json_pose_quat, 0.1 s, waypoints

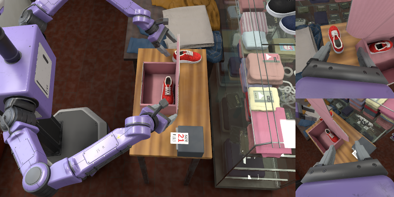R 623 -264 266, 49 53 -69, 73 -68 0, 62. L 700 157 115, 63 -35 -70, -51 -86 -3, 83. Camera 559 -689 1196, 0 47 -88, 100 -9 -5
{"right": {"position": [0.623, -0.264, 0.266], "rotation": [0.156, -0.844, -0.367, -0.360], "gripper": 0.062}, "left": {"position": [0.700, 0.157, 0.115], "rotation": [0.090, 0.888, -0.247, 0.378], "gripper": 0.083}}

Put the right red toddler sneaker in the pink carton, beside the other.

{"right": {"position": [0.622, -0.265, 0.267]}, "left": {"position": [0.727, 0.179, 0.099], "rotation": [0.067, 0.908, -0.164, 0.380]}}
